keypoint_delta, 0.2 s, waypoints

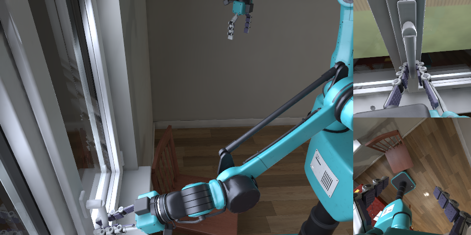R 295 449 1303, 0 100 0, 71 0 71, 116. L -185 627 412, -91 42 1, -6 -16 99, 19. Camera 1889, 0 58 81, 100 0 0

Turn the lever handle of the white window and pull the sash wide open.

R501501502500499500500499500 L498498516499491505496495544
